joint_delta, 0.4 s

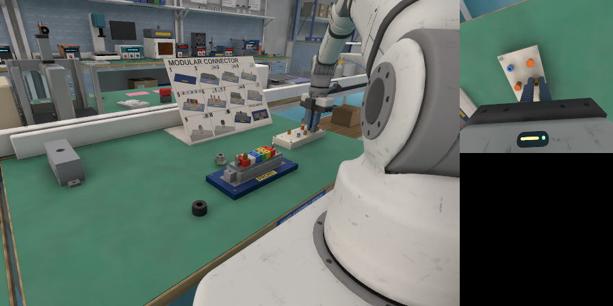R joints 52 64 59 0 57 48, 495 -557 42, 0 0 -100, -99 17 1, 11. Torso joints 529. Base. Camera 26 275 346, 67 -61 -42, -66 -75 4

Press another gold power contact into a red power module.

R500465503500532500489 B500500500
